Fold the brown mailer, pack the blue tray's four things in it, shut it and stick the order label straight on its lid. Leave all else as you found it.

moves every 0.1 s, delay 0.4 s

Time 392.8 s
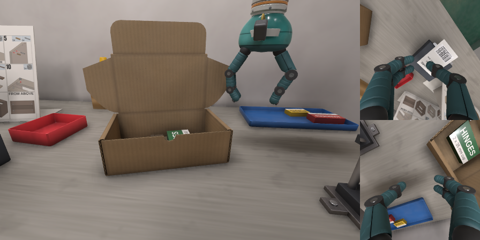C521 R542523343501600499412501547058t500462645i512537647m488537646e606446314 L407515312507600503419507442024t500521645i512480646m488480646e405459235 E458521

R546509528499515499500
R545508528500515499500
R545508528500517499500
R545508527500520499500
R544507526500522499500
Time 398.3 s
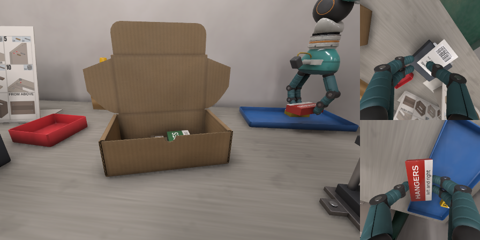C521 R585536365501600498465503594040t500472645i512529646m488529647e613445305 L407516312507600503419507442024t500521645i512480646m488480646e406459235 E458521

R455488473499483500500
R455487473500483501500
R456487474500482501500
R455488475500482500500
R453491479500480500500
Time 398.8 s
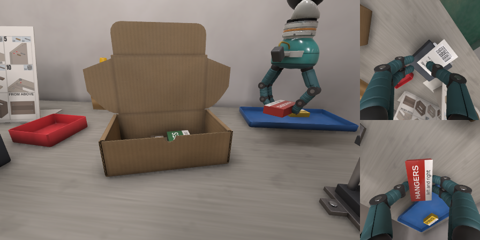C521 R560531351502600498435502576040t500472645i512529646m488529647e612444307 L407516312507600503419507442024t500521645i512480646m488480646e406459235 E458521

R451493484500477501500
R452497492499476501500
R454501500499475500500e462508529
R457505507500475500500
R459507511500474501500
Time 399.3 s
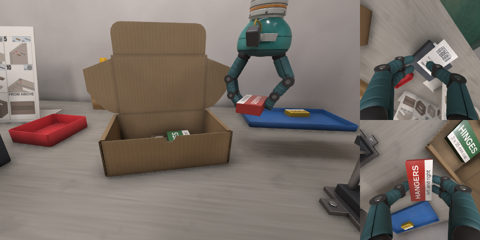C521 R533525337502600500411502545040t500472645i512529646m488529647e600448320 L407516312507600503419507442024t500521645i512480646m488480646e406459235 E458521

R461508513500474501500
R464508513500476501500
R478505508500486500500
R492501503500495500500
hold
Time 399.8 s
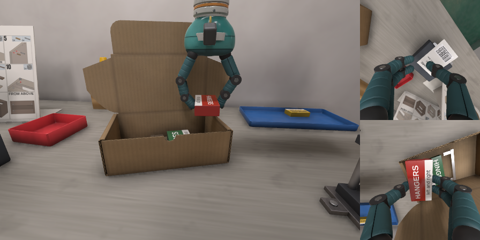C521 R511526338501600499400501504040t500472645i512529646m488529647e583451331 L407515312507600503419507442024t500521645i512480646m488480646e406459235 E458521

hold
R501517500
R501532500
R501535500
R500528500501501501500e496506502
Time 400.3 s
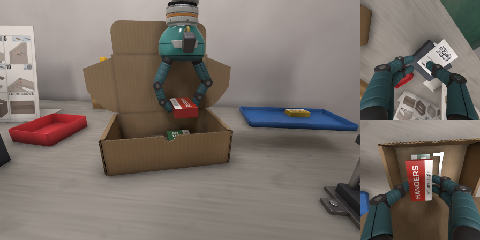C521 R501528342501600499402501481040t500472645i512529646m488529647e573455336 L407515312507600503419507442024t500521645i512480646m488480646e405459235 E458521

R500521499e495506502
R500513499e497505501
hold
R500500501500500500500
hold
